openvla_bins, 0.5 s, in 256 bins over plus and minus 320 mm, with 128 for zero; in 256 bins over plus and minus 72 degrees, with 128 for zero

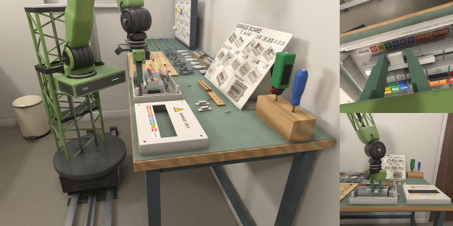R -127 -134 991, 0 89 45, -18 -44 88, 33. Base. Camera 377, 0 -90 -45

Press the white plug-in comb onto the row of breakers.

128 121 125 128 128 128 80 128 128 128
